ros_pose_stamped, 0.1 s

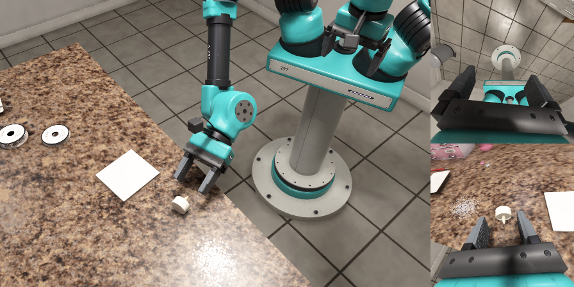R 858 -120 52, 91 -5 -41, -5 -100 1, 53. L 525 77 241, 0 0 -100, -18 -98 0, 94. Camera 1206 132 680, -57 -32 -76, -50 87 1
right_pose: {position: {x: 0.8575, y: -0.1199, z: 0.0524}, orientation: {x: 0.839, y: -0.019, z: 0.544, w: 0.017}}
right_gripper: {position: 0.0535}
left_pose: {position: {x: 0.5247, y: 0.0774, z: 0.2406}, orientation: {x: 0.996, y: -0.088, z: 0.001, w: 0.000}}
left_gripper: {position: 0.0940}

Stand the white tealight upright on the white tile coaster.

right_pose: {position: {x: 0.8679, y: -0.1198, z: 0.0484}, orientation: {x: 0.838, y: -0.019, z: 0.544, w: 0.017}}
left_pose: {position: {x: 0.5247, y: 0.0775, z: 0.2406}, orientation: {x: 0.996, y: -0.088, z: 0.001, w: 0.000}}
